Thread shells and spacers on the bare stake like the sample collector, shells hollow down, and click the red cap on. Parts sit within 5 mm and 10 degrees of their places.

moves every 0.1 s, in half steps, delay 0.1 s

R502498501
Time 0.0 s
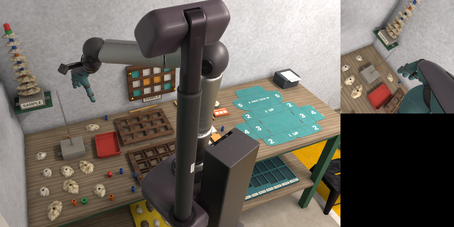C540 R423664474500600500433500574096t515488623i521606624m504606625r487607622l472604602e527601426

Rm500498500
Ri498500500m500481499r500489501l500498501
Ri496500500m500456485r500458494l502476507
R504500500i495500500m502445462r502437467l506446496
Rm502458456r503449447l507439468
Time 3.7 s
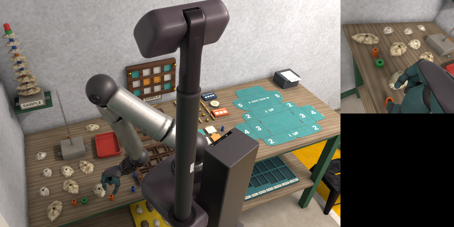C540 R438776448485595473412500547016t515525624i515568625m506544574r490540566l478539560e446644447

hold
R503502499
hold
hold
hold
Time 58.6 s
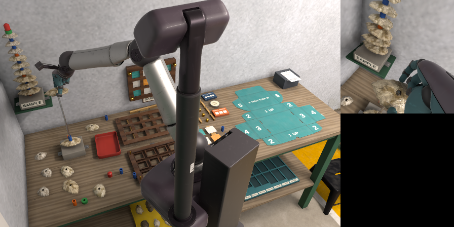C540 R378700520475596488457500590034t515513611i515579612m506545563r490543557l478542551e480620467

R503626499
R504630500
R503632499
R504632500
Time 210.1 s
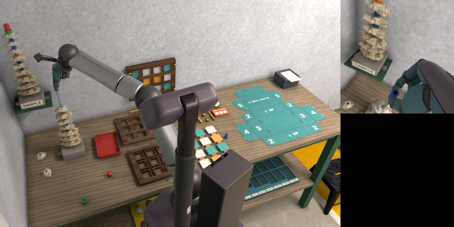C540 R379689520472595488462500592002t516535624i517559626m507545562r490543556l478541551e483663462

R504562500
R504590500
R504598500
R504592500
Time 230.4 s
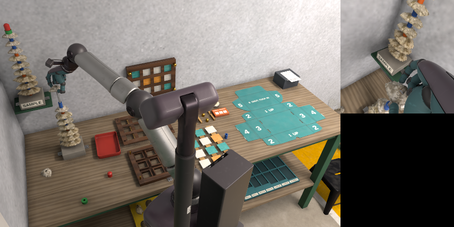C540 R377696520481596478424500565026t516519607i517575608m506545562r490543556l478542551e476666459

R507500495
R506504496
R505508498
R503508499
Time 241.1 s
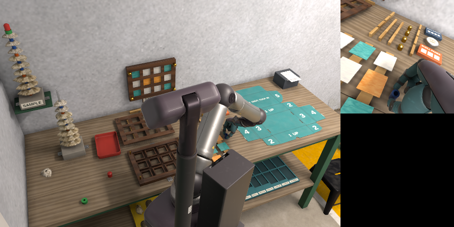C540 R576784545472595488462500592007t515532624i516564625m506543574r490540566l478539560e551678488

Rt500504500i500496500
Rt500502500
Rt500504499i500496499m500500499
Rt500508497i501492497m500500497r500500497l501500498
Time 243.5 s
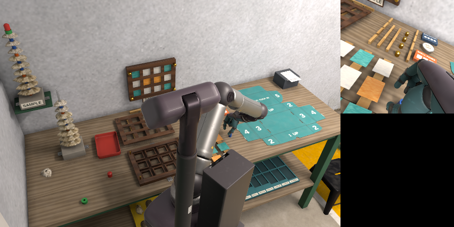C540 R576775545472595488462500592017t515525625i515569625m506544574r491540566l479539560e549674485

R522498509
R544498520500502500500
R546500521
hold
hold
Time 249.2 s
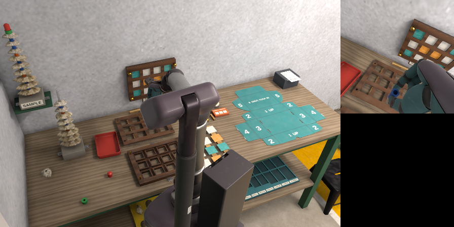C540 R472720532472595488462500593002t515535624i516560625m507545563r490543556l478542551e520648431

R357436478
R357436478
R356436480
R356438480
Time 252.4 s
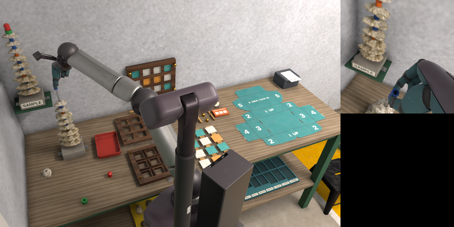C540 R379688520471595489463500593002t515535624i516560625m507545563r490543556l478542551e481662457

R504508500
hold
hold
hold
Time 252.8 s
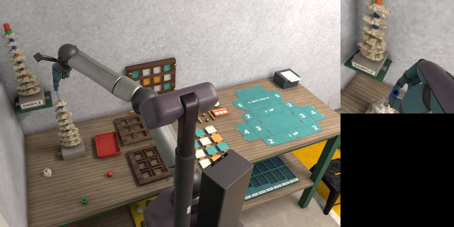C540 R379689520471595489463500593002t515535624i516560625m507545563r490543556l478542551e481662457

hold
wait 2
R507500499
hold
hold
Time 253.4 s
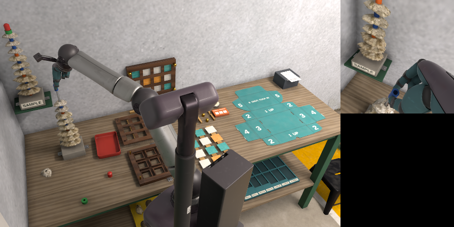C540 R379689520471595489463500593002t515535624i516560625m507545563r490543556l478542551e481662457

Rt500512496i503486495
hold
hold
R505526498
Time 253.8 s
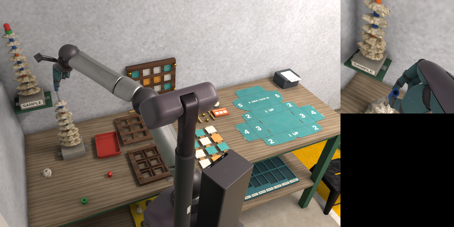C540 R379689520471595489463500593002t515535624i517560625m507545563r490543556l478542551e482662457

R504554500
R504576500
R504578500
R505562498
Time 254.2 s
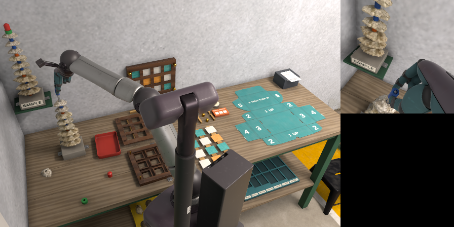C540 R379698520471595489463500593002t515536624i517560625m507545563r490543556l478542551e483661456

R505542498
hold
Rt502511497i501486495
hold
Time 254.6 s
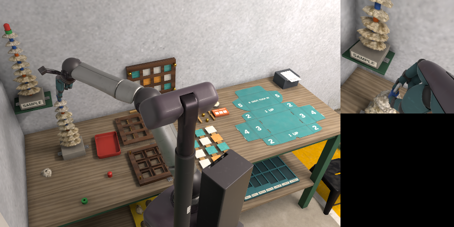C540 R379703520471595489463500593002t515536624i517560625m507545563r490543556l478542551e484660455

hold
hold
hold
Rt500506498i500494498
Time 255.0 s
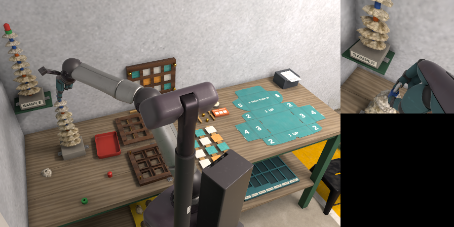C540 R379703520471595489463499593002t516536624i516560625m507545563r490543556l478542551e484660455

Rt499489502i499512502m499499503r500499501l500500501
Rt499470503i499529503m499498504r500499502
Rt498462501i498540499m499499508r500499505l501498505
Rt500463497i500526498m500500505r500498506l501498506
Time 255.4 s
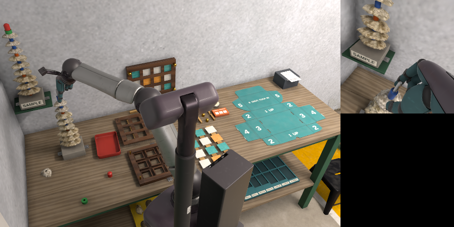C540 R379704520471595489463500593040t515511627i514588628m506543567r490542558l478541552e484660455

Rt500477496i501518496m500500506r500499504l500499504
Rm500500504l500500502
Rr500500502l500500502
Ri500503499
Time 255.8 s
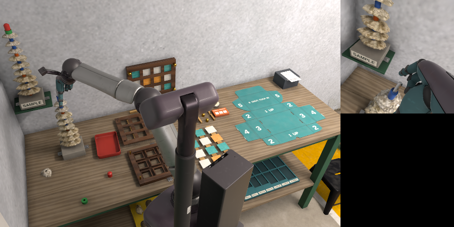C540 R379704520471595489463500593070t515488623i515604624m506543573r490541562l478540557e484660455

R506498501m500500501r500500502
R519494507500498500500r500500502l501500501
R535492515500492500500
R552490526500482500500
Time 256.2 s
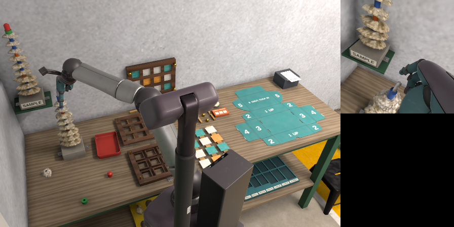C540 R381703520471595488462500592072t515488623i515605624m506543574r490541565l479540559e485660456

R565494535500470500500l500499501
R574496539500462500500
R581494540500458500500
R583492535500456500500r500500501
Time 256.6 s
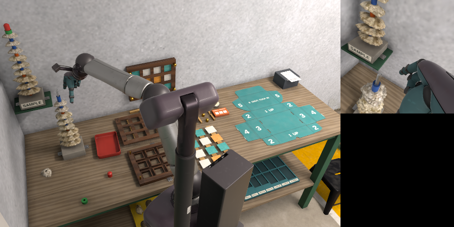C540 R391703526474595484447500584072t515488623i515606624m506543574r490541565l479539560e493658459

R583486530500456500500
R577484525500462500500
R567482522500470500500
R548486515500480500500
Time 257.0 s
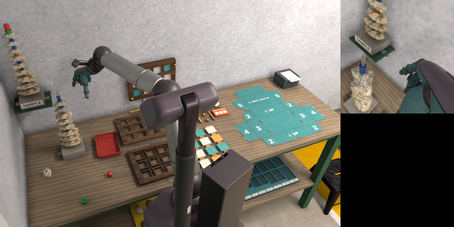C540 R403701530478595479430500572072t515488623i515606624m506543574r490541566l479539560e501657463

hold
hold
hold
hold
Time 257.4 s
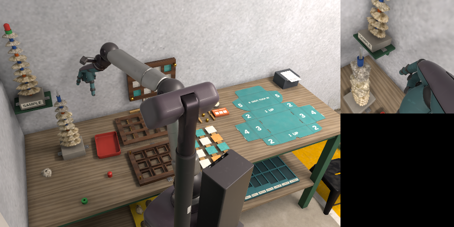C540 R406700531479595478427500568072t515488623i515606624m506543574r490541566l479539560e502657464

hold
B500503497
B499513488
B498527475
B497542462
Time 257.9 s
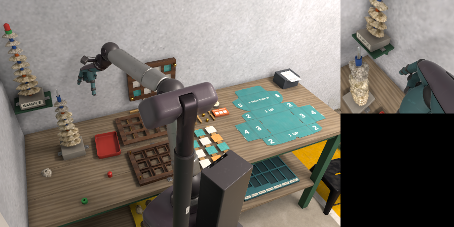C540 R407700532478595478429500571072t515488623i515606624m506543574r490541566l479539560e501657462

B497554453
B497562446
B498565442
B498564442
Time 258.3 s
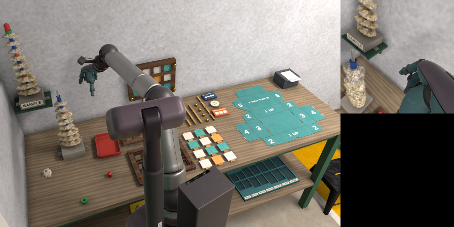C540 R407700532476595482440500580072t515488623i515606624m506543574r490541566l479539560e490657449

B498559446
B498551453
B498540463
B498527475
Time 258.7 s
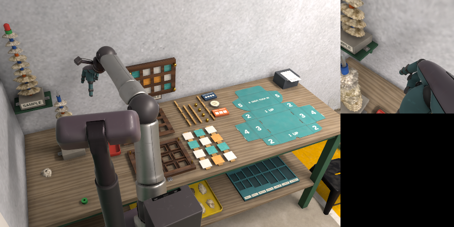C540 R407700533474595485452500588072t515488623i515606624m506543574r490541566l479539560e478657440

B499512488
hold
hold
hold
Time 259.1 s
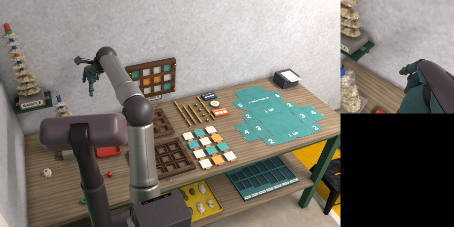C540 R409700534473595486454500589072t515488623i515606624m506543574r490541566l479539560e477657438

hold
hold
hold
hold
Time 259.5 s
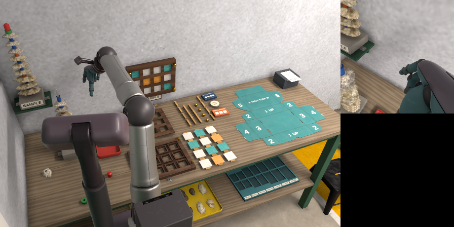C540 R408700533473595486454500589072t515488623i515606624m506543574r490541566l479539560e477657438

hold
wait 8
R501482488t500508501i500496501
R501472472500498500500t500517502i500489502
R497488443502488498500i500488501
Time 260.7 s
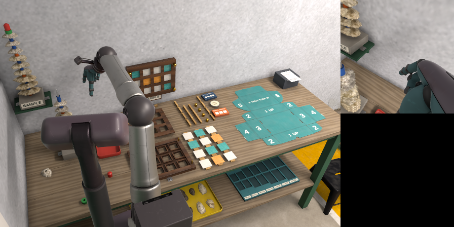C540 R408698532473595486453500589061t515496624i515600625m506543574r490541566l479539560e477657437

R492520416505476495500t500512500i500487500
R486558402505466493500t500510500i500489500
R481582397505460491500t500511500i500488500
R474596398507458491500t500512500i500487500
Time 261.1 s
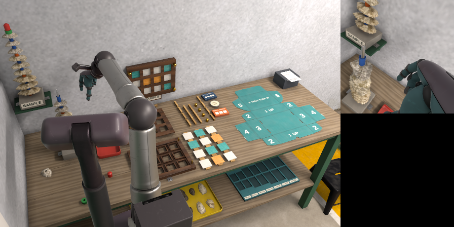C540 R406704519478596484441500581038t515511625i515584626m506543574r490541566l479539560e479653429

R470604403507456493500t500510500i500488500
R465608407507458493500t500508500i500488500
R461608412507456493500t500508500i500495500
R456610416509458493500t500503500i500495500
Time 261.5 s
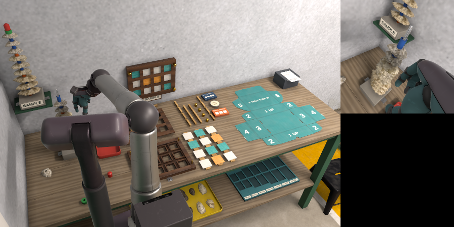C540 R401720505486598484424500565020t515522625i515571626m506543574r490541566l479539560e480652426

R449610421509456493500i499499500
R443612424509458495500t500504499i500493499m500500499r500500499l500500499
R436610428509456495500t500501500i500499500m500501500r500499500l501500500
R432610433510458497500t500506499i500495499m500500499r500500499l500500499
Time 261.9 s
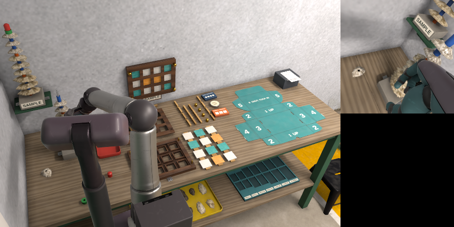C540 R393738493493599486411500547015t515526624i515567625m506543574r490540566l479539559e479654431

R425608438510456497500t500500501i500501500m500500501r499500500l500501500
R418606445510458497500t500499500
R411604455510458497500t500498500r500500501l500500501
R404600464510458497500
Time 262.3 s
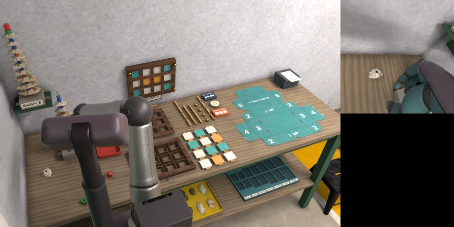C540 R381754485498600490403500525015t515526625i516567625m506543574r490540566l478539559e473660443

R399596471512458500500
R398594481512458500500
R401590490512460501500
R414582497510464501500
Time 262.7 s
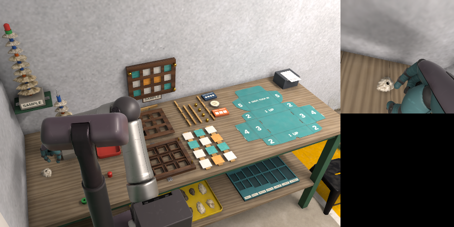C540 R365769482500600496400500503015t515526624i516567625m506543575r490540566l478539560e461671455

R431572501508470501500
R455558502506478501500
R475544503
R490528501502494502500
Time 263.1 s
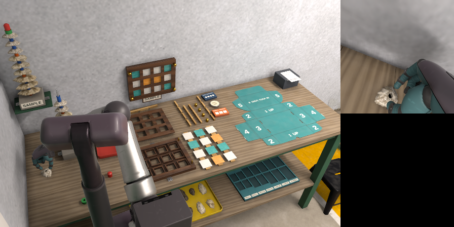C540 R356780483501600500401501489015t515526624i516567625m506543575r490540566l478539560e453681462

hold
hold
hold
hold
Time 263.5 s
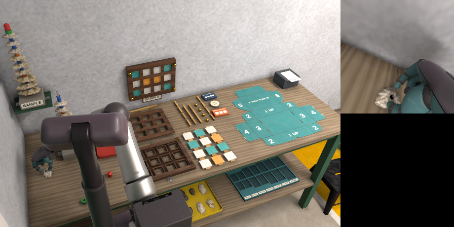C540 R355782483500600500401500488015t515526624i516567625m506543575r490540566l478539560e452682463

hold
hold
R502498500
hold
hold
R502498500
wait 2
R502500500
R502504500
R502510500
R502512500
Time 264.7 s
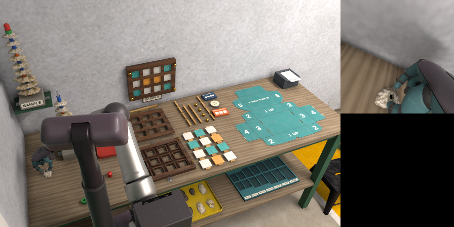C540 R355782483500600500401500488015t515526624i516567625m506543575r490540566l478539560e452683463

R500514500
R500512500
R502512500
R502510500
